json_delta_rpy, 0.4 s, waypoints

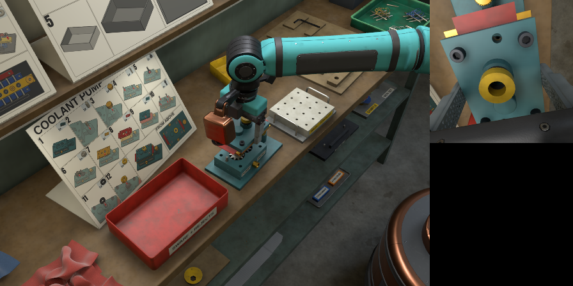R 759 317 126, 0 0 -100, -97 22 0, 88. Camera 455 1112 961, 30 -63 -72, -90 -43 -1

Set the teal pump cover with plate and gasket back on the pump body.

{"arm": {"position": {"x": -0.5, "y": 0.1, "z": -4.5}, "rotation": {"roll": 0.1, "pitch": 0.0, "yaw": -0.1}, "grip": 0.71}}
